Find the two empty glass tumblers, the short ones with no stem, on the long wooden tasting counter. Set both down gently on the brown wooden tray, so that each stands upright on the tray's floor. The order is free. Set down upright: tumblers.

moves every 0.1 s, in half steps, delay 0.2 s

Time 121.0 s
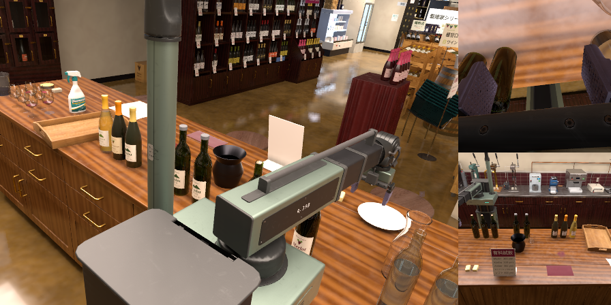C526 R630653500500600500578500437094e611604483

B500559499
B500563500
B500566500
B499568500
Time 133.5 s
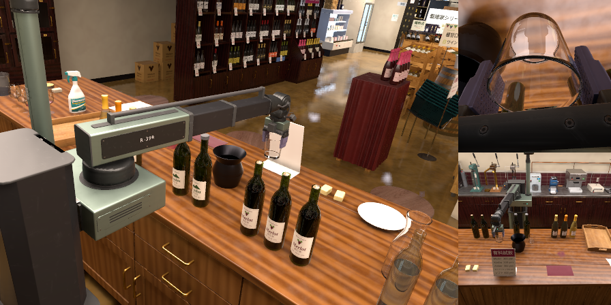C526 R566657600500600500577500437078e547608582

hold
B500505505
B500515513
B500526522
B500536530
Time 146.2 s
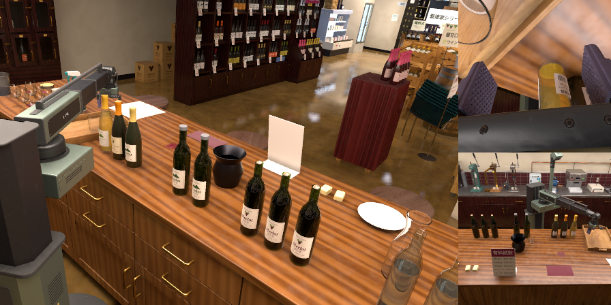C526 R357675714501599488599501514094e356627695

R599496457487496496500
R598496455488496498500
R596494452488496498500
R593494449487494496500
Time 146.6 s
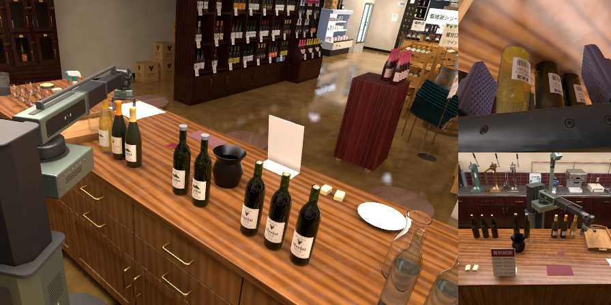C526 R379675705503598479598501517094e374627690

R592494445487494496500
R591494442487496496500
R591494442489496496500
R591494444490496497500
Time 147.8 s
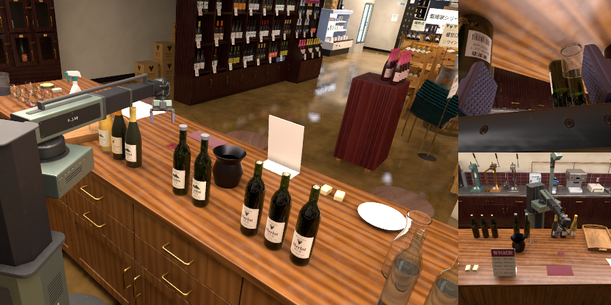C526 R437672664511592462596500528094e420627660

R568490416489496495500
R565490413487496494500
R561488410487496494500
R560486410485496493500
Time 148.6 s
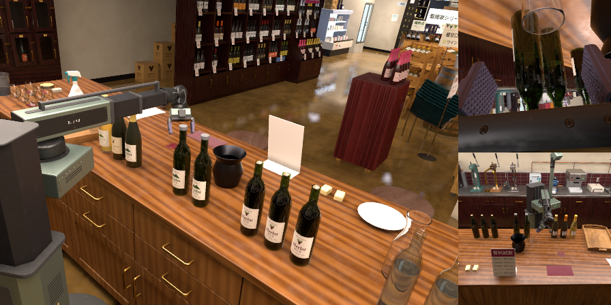C526 R465666624519582445594501534094e439627632

R540480425481498492500
R529486446489498495500
R515492471
hold
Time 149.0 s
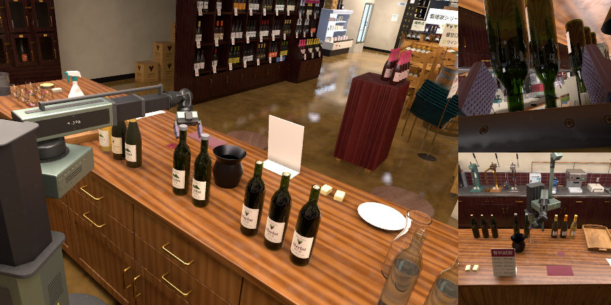C526 R474662608524573436593500536094e444627621

R499498502498500499500
R499500502
hold
R500510500e498510499
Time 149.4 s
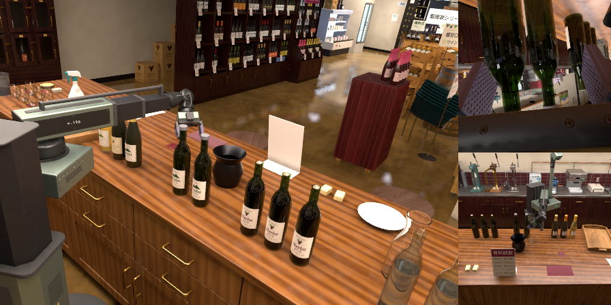C526 R474662607524572435593501536094e445627621

R500524500e500526500
R500538500e501536498
R500550500e501542496
R500556500e501544496
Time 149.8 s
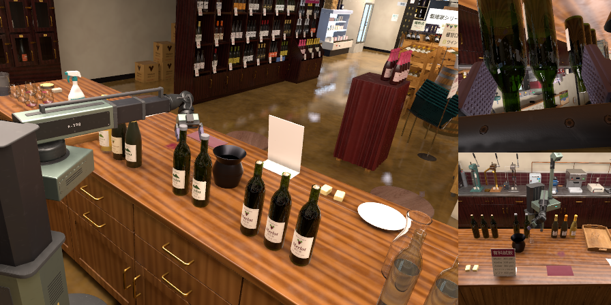C526 R474667607524572435593501536094e445631621

R500552500e501544498
R500552500e501542498
R500550500e500542500
R500550500e500542500
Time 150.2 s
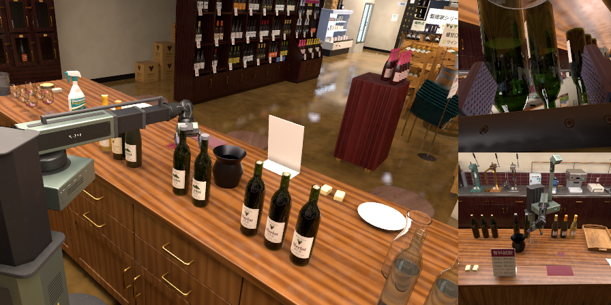C526 R474677607524573437593500536094e445641620

R500544500e499542502
R500532500e499536504
Re499518504
hold
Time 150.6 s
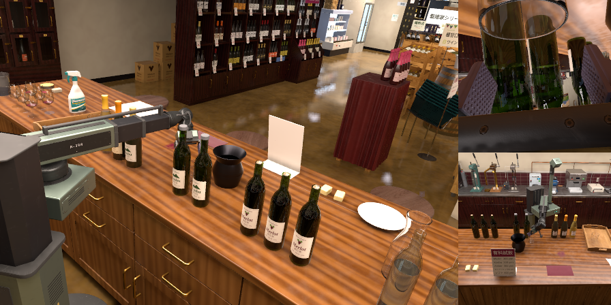C526 R474686607524572435593500536094e445651620

hold
hold
hold
R500506500e500506500
R500520500e500520500
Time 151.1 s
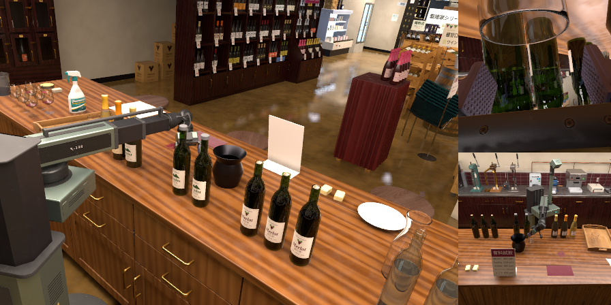C526 R474686607524572435593500536094e445651621

R500536500e500534500
R500548500e501542498
R500550500e501544498
R500544500e499544502
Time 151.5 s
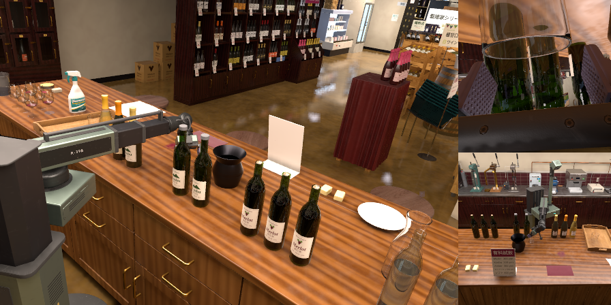C526 R474693607524573436593501536094e445658620

R500530500e499532502
hold
hold
R500498500500500500495
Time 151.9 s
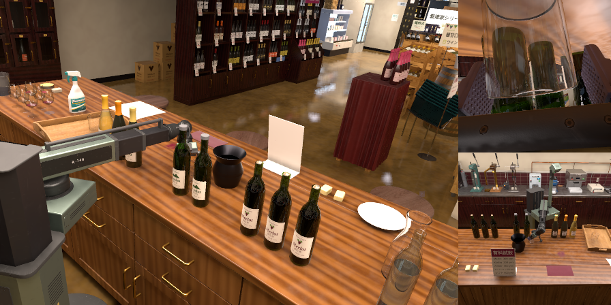C526 R474700607524572435593500536094e445665621

hold
hold
hold
hold
R500500500500500500495
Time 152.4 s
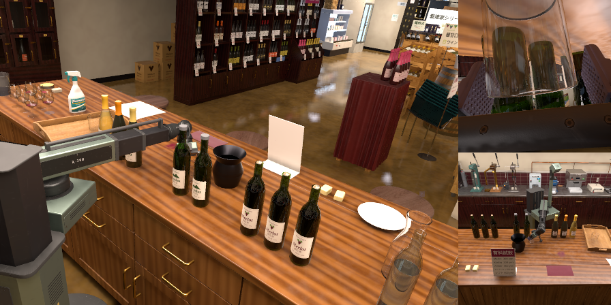C526 R474699607524572435593500536089e445664621

hold
R500500500500500500495
hold
R500500500500500500495
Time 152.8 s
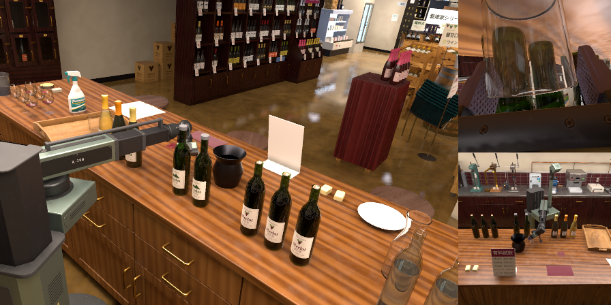C526 R474699607524572435593501536079e445664621

R500500500
hold
hold
R500500500500500500495
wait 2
R500498500
R500492500e500492500
R500480500e500480500
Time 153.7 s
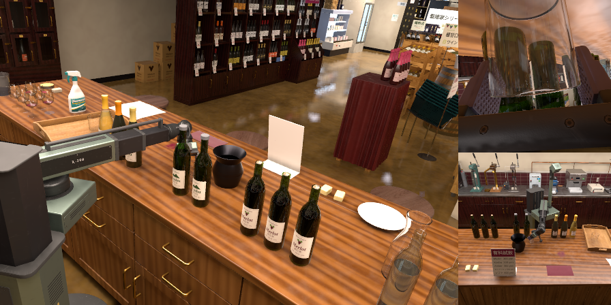C526 R474699607524572435593501536078e445664621

R500466500e499466502
R500452500e499458504
R500442500e498456506
R499442502e498456506
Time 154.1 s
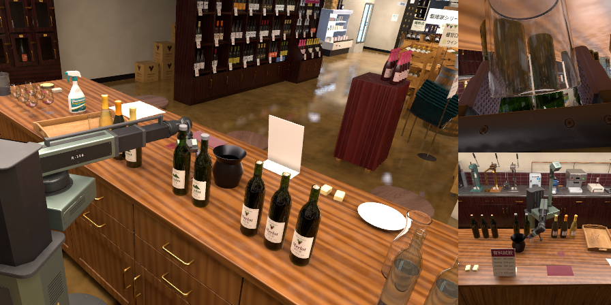C526 R474693607525572435593500536078e445658621

R499446502e499456504
R500448500e497458501
R501446498e498458499
R500448500e498458499
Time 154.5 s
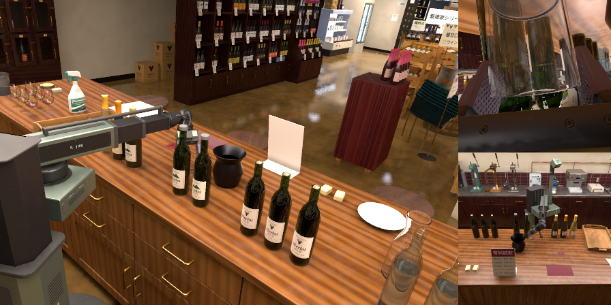C526 R474682607525571434593500536078e444647621

R500448500e498458499
R500448500e497458501
R500448500e497458501
R500448500e497458501
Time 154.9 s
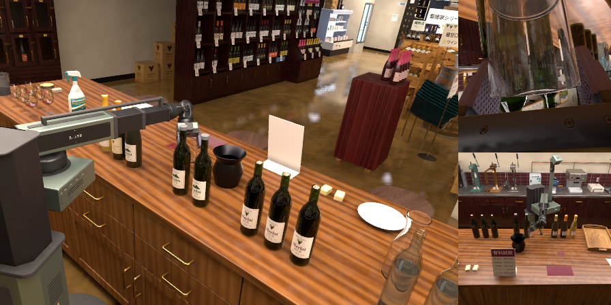C526 R474672607525571434593501536078e444637621

R500452500e498458499
R498462499e499458496
R498478499e499474496
hold
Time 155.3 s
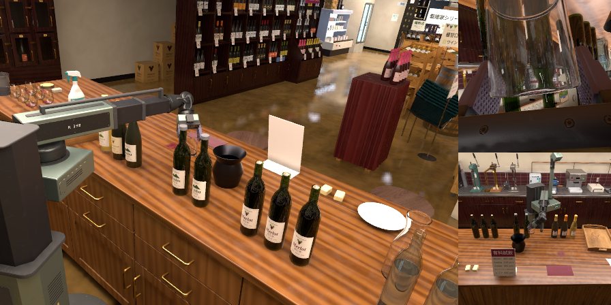C526 R474663607525572435593501536078e445628621

hold
hold
hold
R492500520501496498500
R480498544501490498500
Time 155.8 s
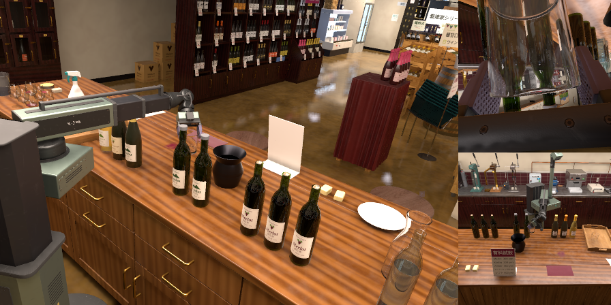C526 R474662607524572435593500536078e445627621

R467498565500486500500
R456500581500482500500
R450500587500480500500
R447500588500480500500
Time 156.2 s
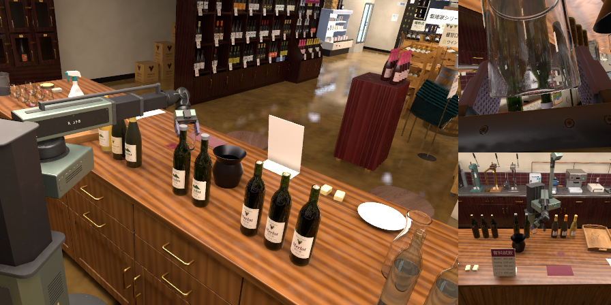C526 R469662618530572438590500544078e436627631

R446500586500480500500
R442500585500480500500
R440500584500480500500
R439500582500478500500
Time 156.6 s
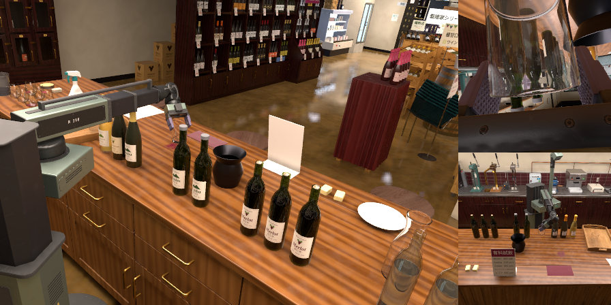C526 R457662637540572443582500557078e422627645

R437500581499478502500
R433500580499478502500
R430500577502478501500
R429500574502478501500
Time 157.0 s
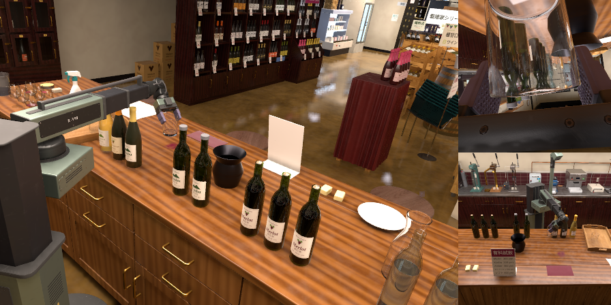C526 R443662656549572450572500570078e407627659

R427500574500478500500
R423502572500478500500
R420502567500476500500
R419500565500476500500
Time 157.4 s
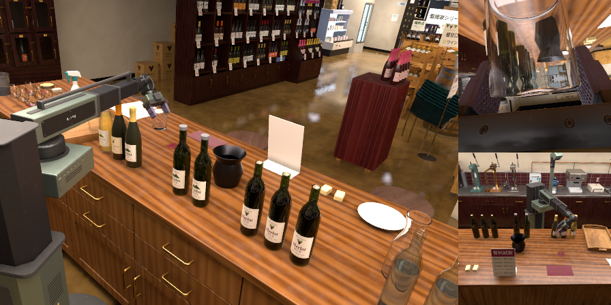C526 R427662672556572459559500581078e390626669

R416500562500478500500
R413500559500478500500
R411500556500476500500
R410500554500476500500
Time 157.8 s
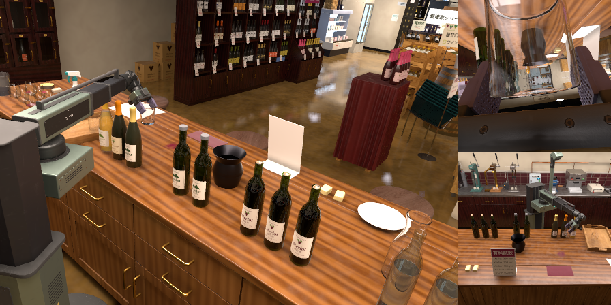C526 R408662686563572470544500590078e372627677

R407500549500478500500
R405500544499478502500
R403500541499476502500
R403500537500478500500
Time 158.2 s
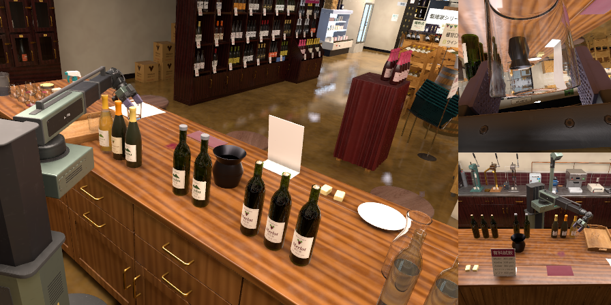C526 R388662698567572481527500596078e352627683

R399500534500478500500
R398500531500478500500
R398500525500478500500
R399500523500478500500
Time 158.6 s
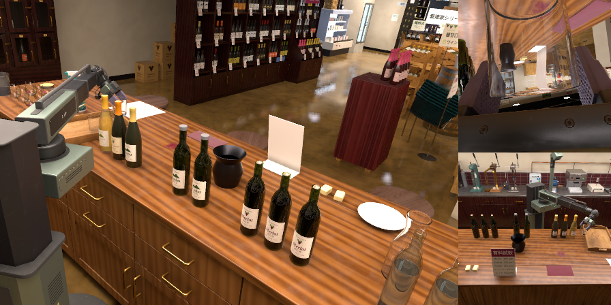C526 R366662706569572493510500600078e332627685

R398500519500478500500
R397502516499478502500
R396500512499480502500
R395500509500480500500
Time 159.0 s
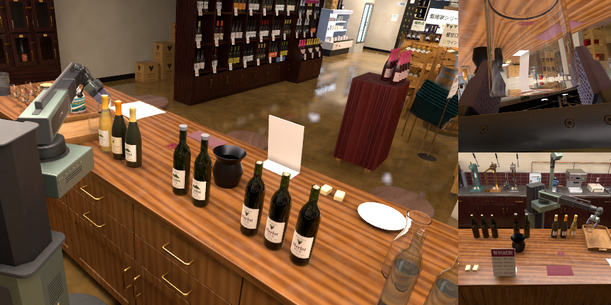C526 R343662711569572505493500600078e312627684

R396500505500480500500
R396500503500480500500
R396500499502480501500
R399500496502482501500
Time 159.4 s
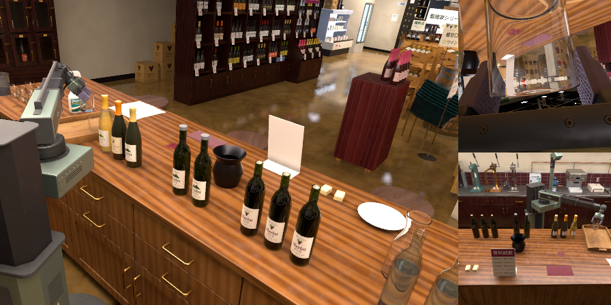C526 R322662713568572514479501598078e297627682

R418500495500486500500
R442500497500490500500
R471500497499494502500
hold
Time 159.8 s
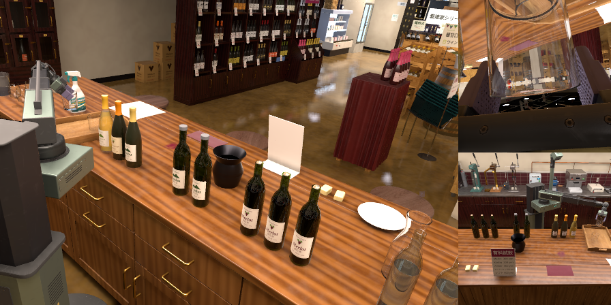C526 R299662712565572524466500594078e277627678

R500500500500500500500
hold
hold
R500508500e500510500
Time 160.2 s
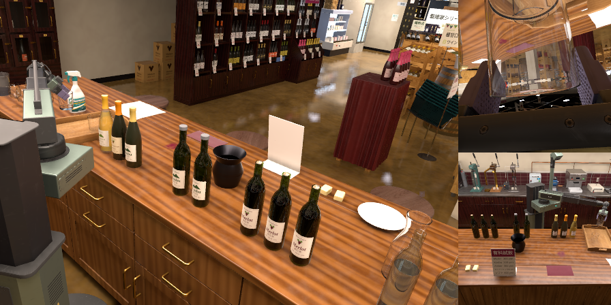C526 R297662712564572525464500593078e277627677

R500520500e500522500
R500534500e500534500
R501546498e502540501
R501556498e504544501
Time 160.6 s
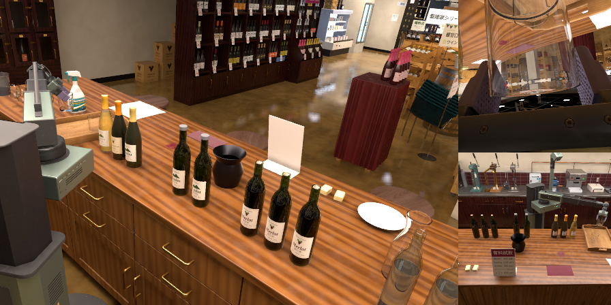C526 R297666712565572525464500593078e277631677

R500554500e504544501
R500552500e501542503
R500548500e500542500
R500548500e500542500
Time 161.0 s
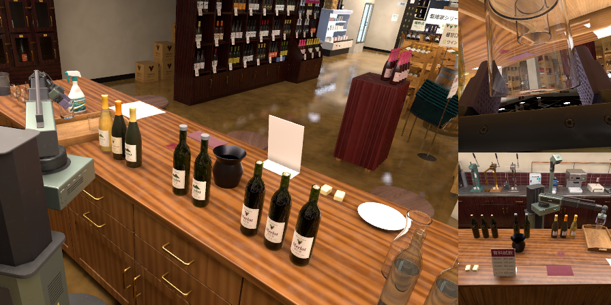C526 R297677712563573524464500593078e277641678

R498552499e500542500
R498552499e500542500
R500550500e500542500
R500546500e498542499
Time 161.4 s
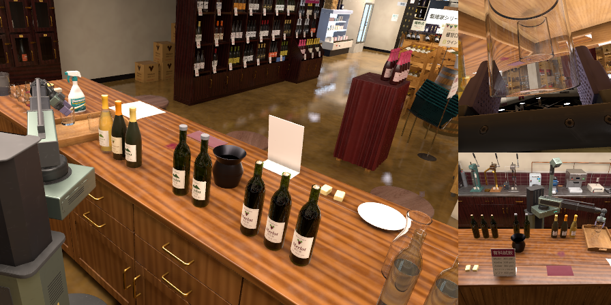C526 R297687712563573524464500593078e277651678

R500536500e494542498
R498522499e496526499
hold
R501498498
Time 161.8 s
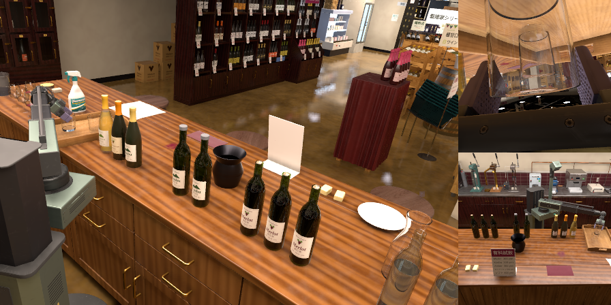C526 R297694712565572525464500593078e277659677

hold
hold
R500500500
R500506500e500508500
R500516500e500518500
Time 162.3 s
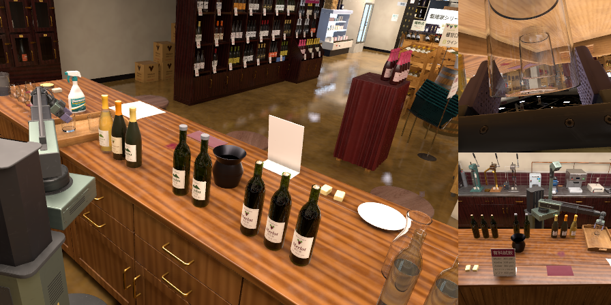C526 R297694712565572525464500593078e277659677

R500520500e500522500
R500512500e500514500
Re500506500
hold
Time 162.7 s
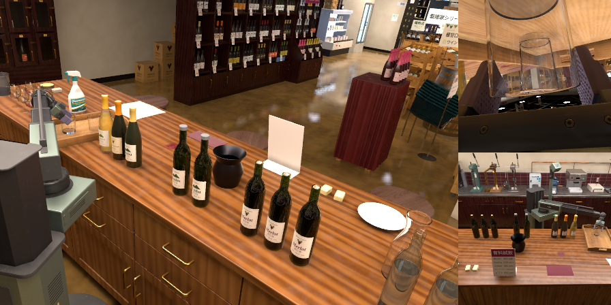C526 R297697712565572525464500593078e277662677

hold
R500504500500500500516
hold
hold
hold
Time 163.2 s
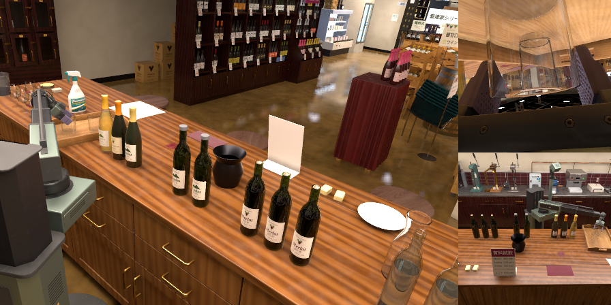C526 R297697712565572525464500593078e276663678

hold
hold
hold
hold
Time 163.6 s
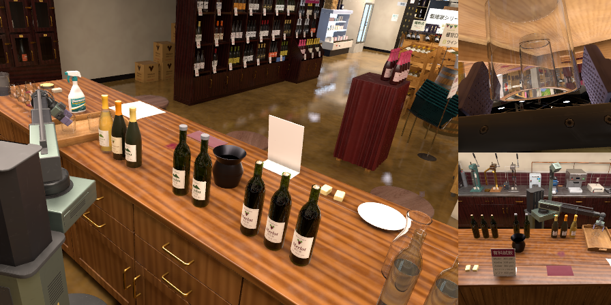C526 R297698712565572525464500593094e277663677

R500498500
R500488500e500488500
R500474500e500474500
R501462498e500464500
R500452500e498460499
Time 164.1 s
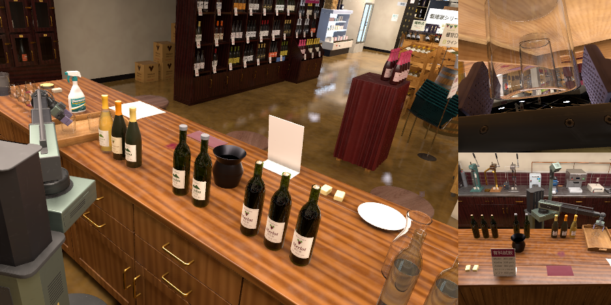C526 R297696712565572525464500593094e277660677

R500444500e496456499
R500446500e496456499
R500448500e498458499
R500448500e497458501
